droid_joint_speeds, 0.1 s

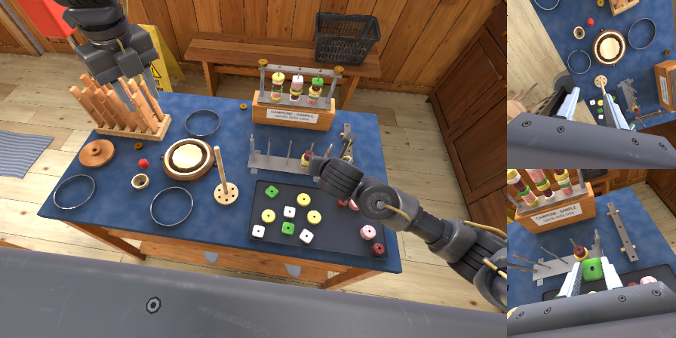R joints 32 30 -64 116 1 -87 -110, 536 -155 165, 70 -5 -71, -7 -100 0, 36. L joints 134 36 -127 118 -66 26 -142, 466 280 421, 0 0 -100, 78 -62 0, 44. Torso joints 875. Base. Head 7 58. Camera 118 8 756, 53 6 -85, 12 -99 0

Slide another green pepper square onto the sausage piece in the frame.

[-0.08, -0.50, 0.69, -0.52, -0.23, 0.19, -0.56, 0.73, 0.00, -0.01, 0.00, 0.00, 0.00, 0.00, 0.01, 0.60, 0.000, 0.000, 0.000, 0.00, 0.00, 0.00]
